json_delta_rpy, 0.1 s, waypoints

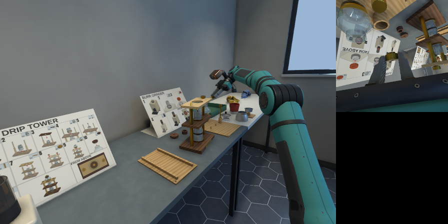R 592 -674 223, 49 60 -63, -77 63 0, 26. Camera 263 397 443, 54 -79 -29, -83 -55 -6

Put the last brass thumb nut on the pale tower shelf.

{"arm": {"position": {"x": -4.5, "y": 153.9, "z": 72.3}, "rotation": {"roll": 1.2, "pitch": -0.8, "yaw": 8.2}, "grip": 0.14}}
